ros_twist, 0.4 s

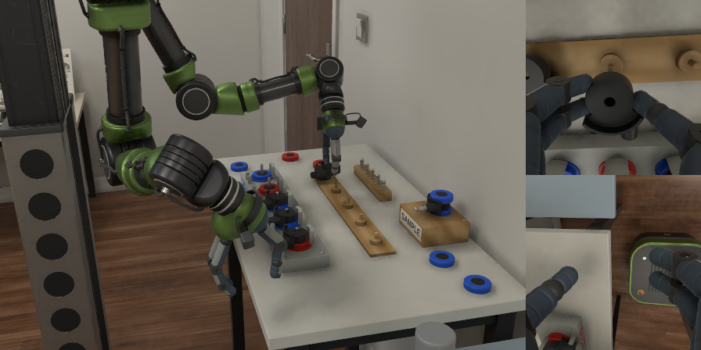R 246 -450 971, 13 2 -99, -99 -8 -13, 62, tips 0 -40 146, 12 39 147, -12 39 147. L 562 93 925, 1 0 -100, -15 -99 0, 32, tips 0 24 144, 12 -25 146, -12 -26 146. Base. Camera 107 -1292 1510, 18 91 -39, 98 -20 -3

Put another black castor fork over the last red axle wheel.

right_twist: {linear: {x: 0.000, y: 0.000, z: 0.000}, angular: {x: 0.00, y: 0.00, z: 0.00}}
right_gripper: {position: 0.063}
right_thumb: {thumb_x: 0.000, thumb_y: 0.000, thumb_z: 0.000}
right_index: {index_x: 0.000, index_y: 0.000, index_z: 0.000}
right_middle: {middle_x: 0.000, middle_y: 0.000, middle_z: 0.000}
left_twist: {linear: {x: -0.246, y: 0.000, z: 0.048}, angular: {x: -0.01, y: 0.01, z: 0.00}}
left_gripper: {position: 0.017}
left_thumb: {thumb_x: 0.000, thumb_y: 0.009, thumb_z: 0.003}
left_index: {index_x: 0.000, index_y: -0.009, index_z: 0.002}
left_middle: {middle_x: 0.000, middle_y: -0.008, middle_z: 0.003}
cmd_vel: {linear: {x: 0.000, y: 0.000}, angular: {z: 0.000}}
